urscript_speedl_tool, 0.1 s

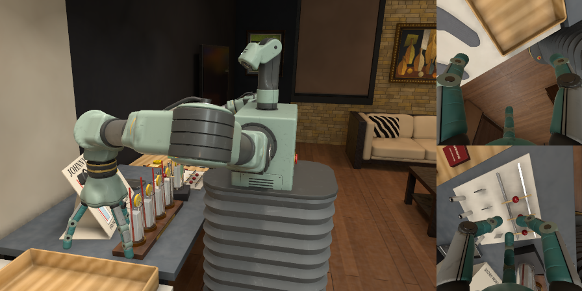R -121 540 1729, -12 97 22, 47 25 -85, 28, tips 0 -22 146, 19 11 147, -19 11 147. L -237 397 680, 0 100 0, 22 0 97, 142, tips 0 82 147, 71 -41 147, -71 -41 147. Base. Camera 670, 0 26 97, 100 -1 0

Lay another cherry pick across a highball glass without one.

speedl(in_tool([0.048, -0.018, 0.088, 0.00, 0.00, 0.00]), a=5) # right
rq_move(204) # right
set_thumb([0.000, 0.000, 0.000]) # right
set_index([0.000, 0.000, 0.000]) # right
set_middle([0.000, 0.000, 0.000]) # right
speedl(in_tool([0.001, 0.003, -0.001, 0.00, 0.00, 0.00]), a=5) # left
rq_move(0) # left
set_thumb([0.000, 0.000, 0.000]) # left
set_index([0.000, 0.000, 0.000]) # left
set_middle([0.000, 0.000, 0.000]) # left
set_base([0.000, 0.000, 0.00])
